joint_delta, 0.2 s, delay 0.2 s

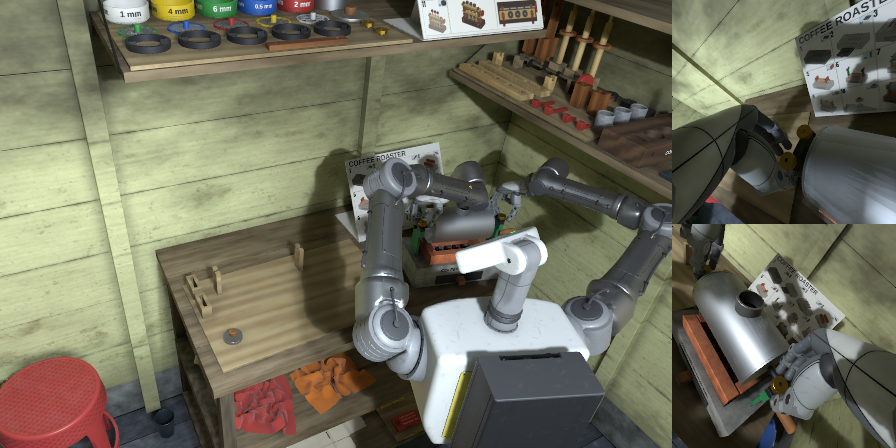R joints 91 76 -85 99 99 -48 9, 718 -315 231, 0 0 -100, 83 56 0, 31, tips 15 27 135, 26 75 136, 7 74 135, -11 43 71. L joints 117 19 -103 81 97 -94 138, 684 -35 231, 0 0 -100, -49 -87 0, 31, tips 15 -27 134, 26 -75 135, 7 -74 135, -11 -43 71. Torso joints 649. Base. Camera -679 480 1202, 81 -14 -58, -12 -99 7

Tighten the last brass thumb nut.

R501501500501500499501489t501506500i500494500m500495500r500500500 L500500500500500500500492t501496500i500505500m500505500r500500499 B500500500
